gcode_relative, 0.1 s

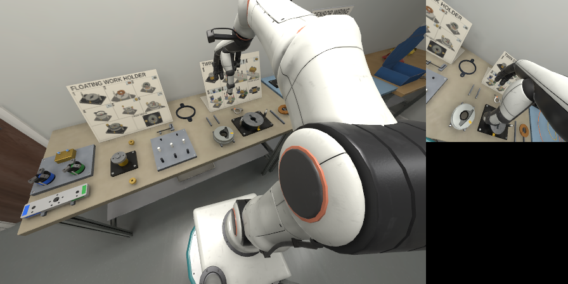R 563 -51 1160, -1 -3 -100, 100 8 -1, 103, tips 22 4 177, 34 129 178, 9 127 178, -14 57 94, -30 55 85. Base. Camera 14 138 1478, 60 -15 -78, -24 -97 0

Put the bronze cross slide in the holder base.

G91 G1 X3.5 Y-21.7 Z-9.3 A-0.3 B0.2 C1.3 S91.3
M100 (thumb) 0.0 -2.9 -0.2
M100 (index) 0.0 1.5 -0.2
